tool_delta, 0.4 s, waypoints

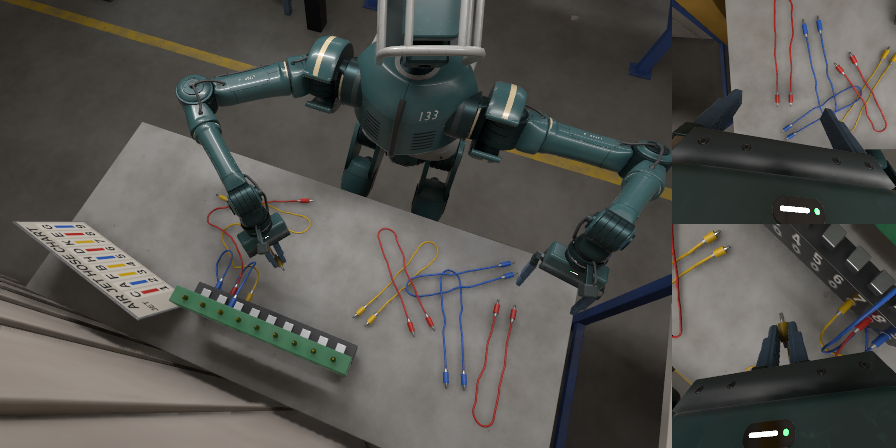R -179 1001 345, 22 91 -35, -84 0 -54, 13. L 426 898 226, -18 93 -31, -84 1 54, 110. Base. Camera 1935, -3 91 40, 100 3 0

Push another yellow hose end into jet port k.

R462600454462514570487 L500500500 B500500500
